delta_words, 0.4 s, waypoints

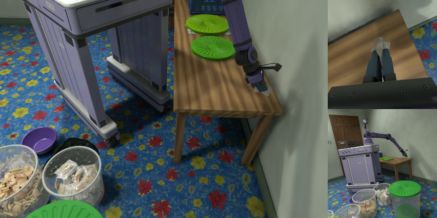R 471 680 839, 58 80 -16, -30 2 -95, 6. Camera 1275, 1 70 71, 100 -1 0

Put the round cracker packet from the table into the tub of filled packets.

R left 95 up 9 near 37 tipaway 1 cw 7 tipleft 1 open 1
